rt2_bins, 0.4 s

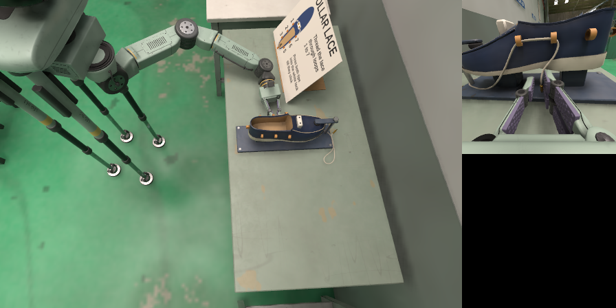R 886 35 47, 38 -92 -8, -92 -37 -9, 17. Base. Camera 809 -526 1024, -7 35 -93, 98 21 0

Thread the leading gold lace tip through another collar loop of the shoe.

0 127 128 128 128 128 128 229 128 128 128
